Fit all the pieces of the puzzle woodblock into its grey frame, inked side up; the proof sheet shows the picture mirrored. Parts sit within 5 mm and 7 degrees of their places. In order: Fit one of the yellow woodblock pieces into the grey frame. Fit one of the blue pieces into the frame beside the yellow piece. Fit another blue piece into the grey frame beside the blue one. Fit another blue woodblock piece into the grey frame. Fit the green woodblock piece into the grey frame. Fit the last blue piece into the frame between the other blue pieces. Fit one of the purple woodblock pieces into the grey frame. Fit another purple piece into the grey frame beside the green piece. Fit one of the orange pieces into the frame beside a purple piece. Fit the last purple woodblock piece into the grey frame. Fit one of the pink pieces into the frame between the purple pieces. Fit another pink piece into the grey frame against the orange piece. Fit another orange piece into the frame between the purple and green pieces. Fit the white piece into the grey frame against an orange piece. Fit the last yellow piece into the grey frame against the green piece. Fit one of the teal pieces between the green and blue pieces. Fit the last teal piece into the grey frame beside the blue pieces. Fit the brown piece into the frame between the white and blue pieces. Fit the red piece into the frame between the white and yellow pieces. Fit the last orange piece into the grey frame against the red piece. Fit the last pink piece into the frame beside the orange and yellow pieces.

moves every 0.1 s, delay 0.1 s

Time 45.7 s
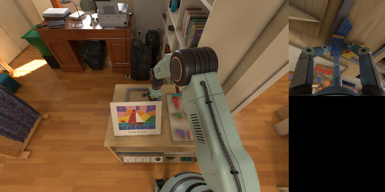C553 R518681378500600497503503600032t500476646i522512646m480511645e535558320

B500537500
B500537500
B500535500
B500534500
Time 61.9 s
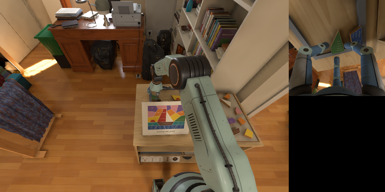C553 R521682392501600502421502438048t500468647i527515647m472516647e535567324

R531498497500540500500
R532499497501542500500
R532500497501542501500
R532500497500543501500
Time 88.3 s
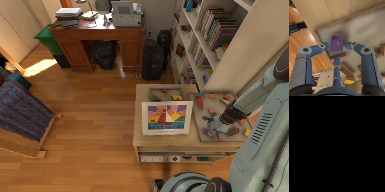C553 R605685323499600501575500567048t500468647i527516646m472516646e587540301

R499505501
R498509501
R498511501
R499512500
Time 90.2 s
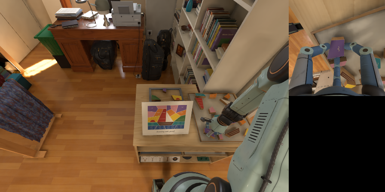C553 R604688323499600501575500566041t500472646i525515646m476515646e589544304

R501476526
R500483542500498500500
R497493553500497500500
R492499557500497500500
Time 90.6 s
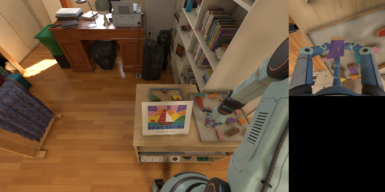C553 R605679337500600501573500568041t500472646i525515646m475514646e584540302

R486500558500497500500
R479500555500497500500
R473500552500497500500
R466501548501497501500
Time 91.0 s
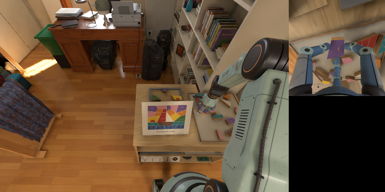C553 R597679362500600499570501572041t500472646i525515646m475514646e578548311

R461501544501496501500
R457500540500496500500
R453500536500497500500
R449500532501497501500
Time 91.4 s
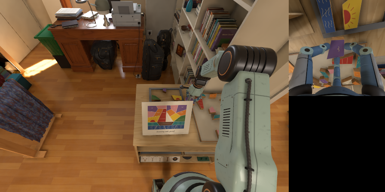C553 R582679379499600499566501575041t500472646i525515646m475514646e568556319

R448500529501497501500
R447500527501496500500
R447501526500496500500
R446500525500497501500
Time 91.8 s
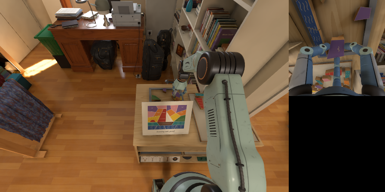C553 R557679394499600499562501579041t500472646i525515646m475514646e556564324

R448500524500497501500
R452500523501497501500
R456501521501497500500
R464501518
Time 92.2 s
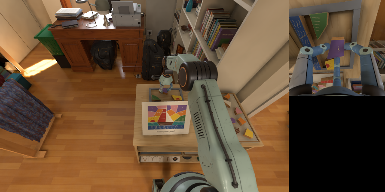C553 R535679404499600499558502581041t500472646i525515646m475514646e544575328

R470502515500498501500
R480506511
R490509506
R496507503
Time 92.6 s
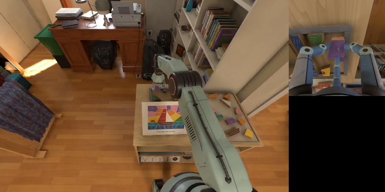C553 R524681410498600499556502582041t500472646i525515646m476514646e537588330

hold
hold
hold
R500501500i493495497m506494497
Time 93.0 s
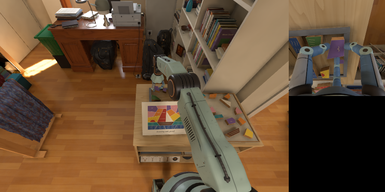C553 R523682410498600499556502582041t500472646i525515646m475514646e537591330

R499503500501500500500
R499505501
R500505501
R500506500
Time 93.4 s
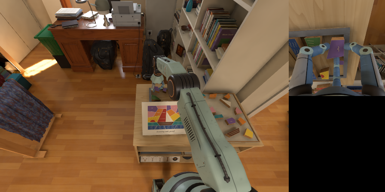C553 R523684411498600500557501582041t500471646i524514646m475513646e537591330

R500506500
R500506500
R500505500i494495498m507496498
R500505500
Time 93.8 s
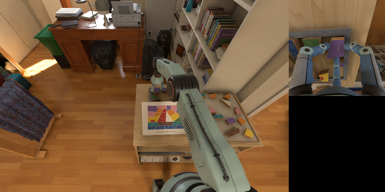C553 R523686411498600500556501583041t500471646i524514646m475513646e537594330

R500505500
R499505501
R498504501
R498503501
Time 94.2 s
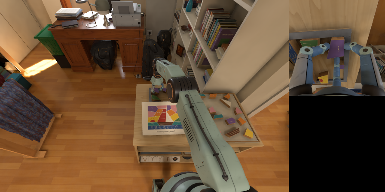C553 R522688411498600500557501582041t500471646i525514646m475514646e537596331

R499502501
R499502501
R499502501
hold
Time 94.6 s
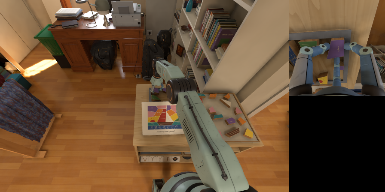C553 R522689411498600500556501583041t500471646i524514646m475514646e536598331

R499501500
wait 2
Rt500504499i496496499m505497499
Rt500501500i499499500m501499500
Rt500498500i501501500m499501500
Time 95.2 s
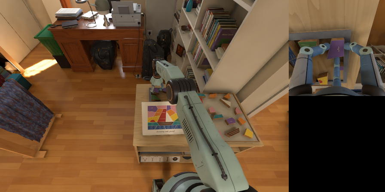C553 R522689411498600500556501583042t500471646i525515646m475514647e536598331

Rt500496500i503502500m497502500
hold
hold
hold
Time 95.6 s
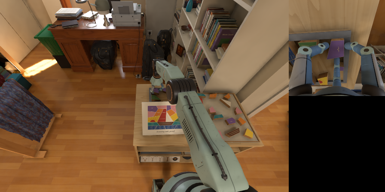C553 R522689411498600500556501583049t500468646i527516646m472516647e536598331

Ri501500500
Ri501500500
R500499500
R500495500t500499500i501500500
R501487500
R506481498500499500500
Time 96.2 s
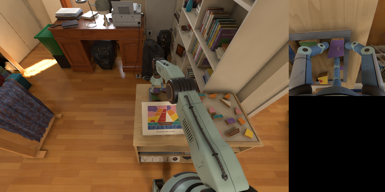C553 R522689411498600500556501583050t500467646i528517646m472516647e536597331

R519481492500496500500
R532486485500493500500
R544492479500491500500
R551497476500489500500
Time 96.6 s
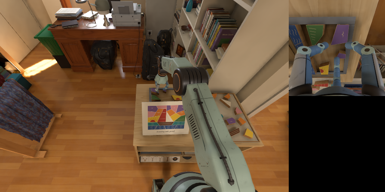C553 R532681407498600500550501587051t500466647i529517646m472516647e540583330

R554500475500488500500
R555500475500488500500
R554500475499489500500
R554499475499489500500
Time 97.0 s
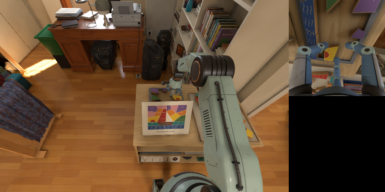C553 R556681396498600501534500594051t500466647i529517646m472516647e553568326

R554500475500488499500
R554500475500488499500
R555500475500489500500
R554500476500489500500
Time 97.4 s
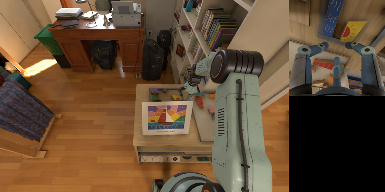C553 R580681384498600501517500599051t500466647i529517646m472516647e566561322

R553500475500489499500
R554500475500488499500
R554500475500488499500
R554500476500489499500
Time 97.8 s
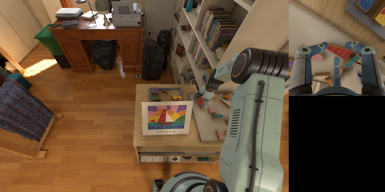C553 R603681373498600501499499600051t500466647i529517646m472516647e579558317

R554500475500489500500
R554500475500488500500
R554500476500488499500
R554500476500489499500
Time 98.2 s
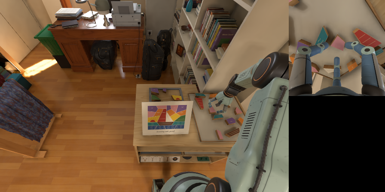C553 R627681362498600501481499598051t500466647i529517646m472516647e592558311

R553501476500489499500
R552501476500489499500
R547501478500490500500
R543500481500491500500
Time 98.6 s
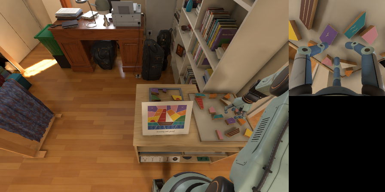C553 R650681351499600501465499594051t500466647i529517646m472516647e604561305

R536501483500493499500
R528503487500494499500
R517508492500496499500
R509510496500498499500
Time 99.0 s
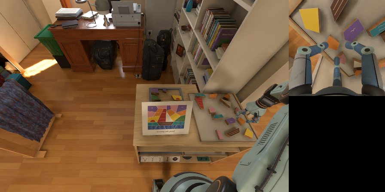C553 R665682345499600501455499590051t500466647i529517646m472516647e613566300

R503507499
hold
hold
R500502499t500502500i498499500m502499500
R500504497i497498499m504498499
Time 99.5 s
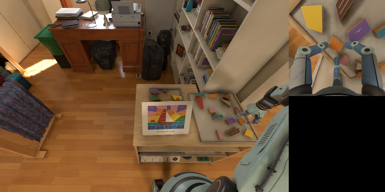C553 R666685344500600501454499589051t500466647i529517646m472516647e615568300

R500505496t500506499i493496498m508495498
R501505497t500501500i499499500m502499500
R501507498t500504499i495497499m505497499
R500510500t500501500i500500501m501500500
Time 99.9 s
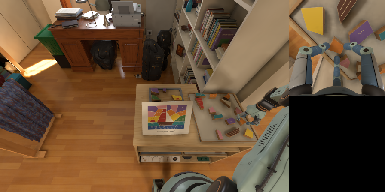C553 R666686343500600501454499589040t500470646i524514645m477513646e615569299

R500510500t500505499i495497499m505497498
R500507500t500499501i502501501m497502501
Rm496502501
Ri503502501m495503502
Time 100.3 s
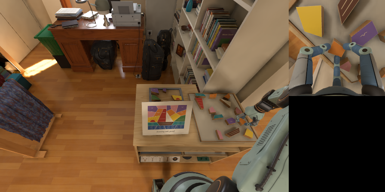C553 R667690343500600501454499589037t500473646i523513646m478512645e616572300

R500501500i501501501
Rm499501500
Rt500505500i496498500m505497500
Ri495497500
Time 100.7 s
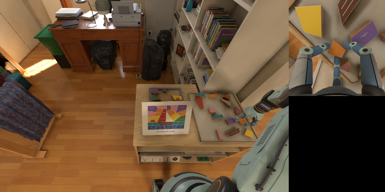C553 R666691343500600501454499589044t500471647i526515647m474515647e616572300

Rt500505500i495497500
Rt500501500i499499500m501499500
Rt500504498i495497497m505497497
Rt500507497i491495496m510495496
R500499500
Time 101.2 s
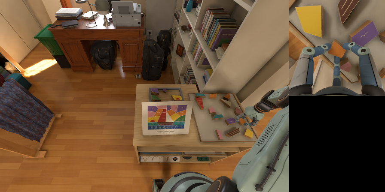C553 R666690343500600501454499589037t500474647i523513647m477513647e616572300

R500489500
R497479501500501500500m508496497
R486475507500504500500
R471477514499507500500
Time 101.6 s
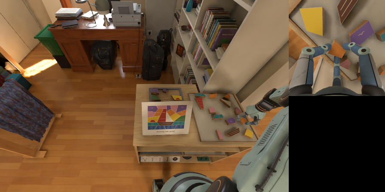C553 R666687342500600501455499589035t500475646i522512647m478512646e615568299

R456485521499511500500
R447495524500513500500
R443499525500514501500
R442499526500515501500
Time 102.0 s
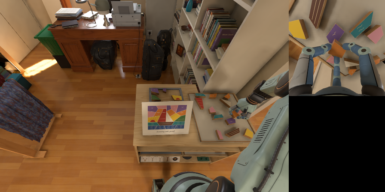C553 R649680351500600501469500595035t500475646i522512647m478512646e604559304

R443500526500515500500
R442500526500514501500
R442500526500514501500
R443499527500514500500
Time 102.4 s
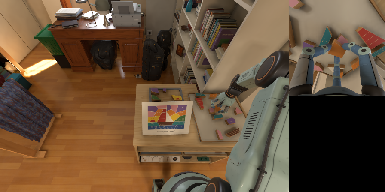C553 R623680363500600501491499600035t500475646i522512647m478512646e591556311

R442500526500515500500
R442500526500515501500
R442500526500515501500
R442500527500514501500
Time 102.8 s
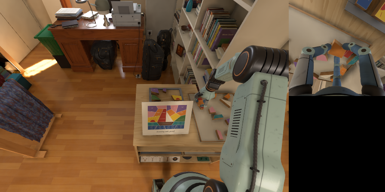C553 R597679374500600501513499599035t500475646i522512647m478512646e576556317

R442500526500514501500
R442500526500515500500
R443500526500515500500
R444500526501514501500
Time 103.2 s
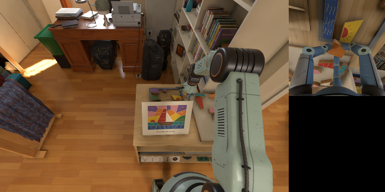C553 R572679386500600500535500594035t500475646i522512647m478512646e562560322

R446500524501513501500
R452500522500512500500
R459500519500510500500
R466502515500509501500
